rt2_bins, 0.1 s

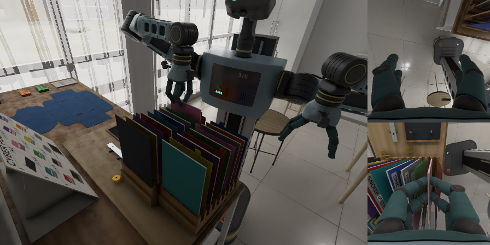R 334 -120 265, 7 0 -100, -98 17 -7, 0, tips 19 -6 130, 19 7 131, -19 7 131, -19 -7 131. L 273 300 233, 0 0 -100, 0 -100 0, 112, tips 19 66 131, 19 -66 131, -19 -66 131, -19 66 131. Base. Camera 854 209 576, -72 -42 -55, -53 85 5

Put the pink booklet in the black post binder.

0 126 113 133 133 128 128 255 128 128 128 128 128 128 128 128 128 128 128 128 128 128 128 128 128 128 0 128 128 128 128 128 128 128 128 128 128 128 128 128 128 128
